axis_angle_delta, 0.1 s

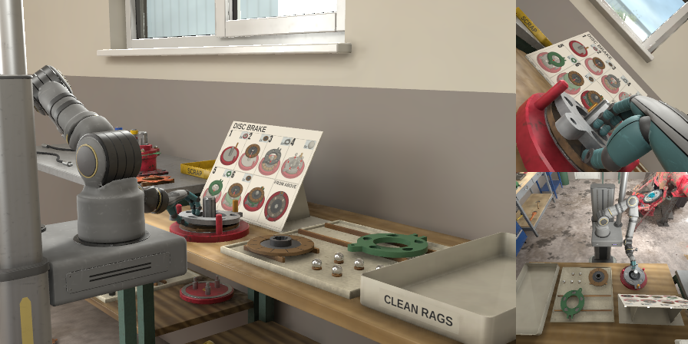R 410 249 54, 60 5 -80, 79 7 60, 29, tips 13 17 105, 20 59 105, 5 59 105. Base. Camera -529 -1175 460, 63 76 -17, 77 -63 0

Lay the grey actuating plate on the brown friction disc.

position: -1.0 -0.1 -0.6; rotation: -0.15 0.99 0.04 0.4; gripper: 2.1; thumb: 0.0 0.8 -0.2; index: 0.0 0.0 0.0; middle: 0.0 -0.1 -0.1
base: 0.0 0.0 0.0
